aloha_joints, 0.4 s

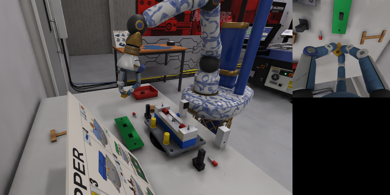R joints -15 25 -32 95 18 50 15, 584 -80 142, 26 -3 -97, 76 -61 22, 13, tips 0 -20 146, 5 3 145, -15 9 146. Torso joints 488. Base. Camera 899 411 394, -60 -67 -44, -75 66 2
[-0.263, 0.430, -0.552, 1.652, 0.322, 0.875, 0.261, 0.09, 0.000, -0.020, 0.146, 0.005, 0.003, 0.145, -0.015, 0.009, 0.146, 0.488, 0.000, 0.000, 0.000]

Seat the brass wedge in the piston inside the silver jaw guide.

[-0.344, 0.322, -0.465, 1.784, 0.269, 0.812, 0.115, 0.00, 0.000, -0.015, 0.144, 0.001, 0.001, 0.143, -0.008, 0.003, 0.142, 0.488, 0.000, 0.000, 0.000]
